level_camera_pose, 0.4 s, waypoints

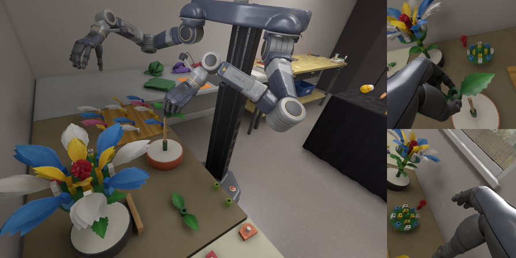R -391 261 767, -5 94 -34, -16 -34 -93, 96, tips 15 -12 123, 21 106 124, 4 106 125, -13 107 122, -28 104 102. L -63 362 632, -28 93 23, 64 0 77, 11, tips 15 -29 124, 15 -65 125, 7 -45 63, -10 -43 56, -22 -42 51. Base. Camera 625, 5 57 82, 100 -9 0
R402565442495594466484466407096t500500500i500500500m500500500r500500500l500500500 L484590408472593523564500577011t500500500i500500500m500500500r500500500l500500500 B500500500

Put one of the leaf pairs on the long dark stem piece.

R402565442494594466484466407096 L480594413472593525567500575000t500492498i501508498l501500500
